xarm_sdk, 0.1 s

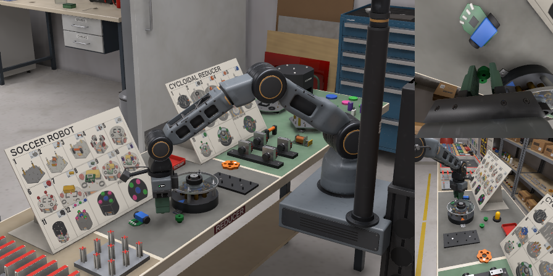R 444 402 50, -1 -1 -100, 64 -77 0, 24. Base. Camera -544 1677 899, 51 -78 -37, -84 -54 -2
arm.set_servo_cartesian([443.8, 402.4, 49.7, 180.0, 0.7, 40.1])
arm.set_gripper_position(216)
base.move(0.0, 0.0, 0.0)

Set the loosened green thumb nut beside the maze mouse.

arm.set_servo_cartesian([444.3, 405.3, 25.5, 179.9, 0.2, 34.6])
arm.set_gripper_position(159)
